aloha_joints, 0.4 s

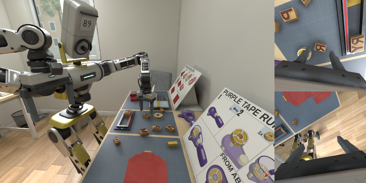R joints 13 117 17 128 -51 95 -139, 263 -309 261, 0 0 -100, 0 -100 0, 110. L joints 106 38 -115 111 -83 72 -34, 406 140 57, 0 0 -100, -98 22 0, 64. Torso joints 337. Base. Camera 658 -536 437, -39 86 -33, 91 40 -4
[1.857, 0.656, -2.006, 1.932, -1.446, 1.253, -0.585, 0.58, 0.225, 2.035, 0.293, 2.239, -0.884, 1.666, -2.423, 1.00, 0.337, 0.000, 0.000, 0.000]

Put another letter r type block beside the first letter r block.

[1.821, 0.649, -2.022, 1.926, -1.481, 1.225, -0.577, 0.58, 0.224, 2.036, 0.294, 2.238, -0.884, 1.665, -2.424, 1.00, 0.337, 0.000, 0.000, 0.000]
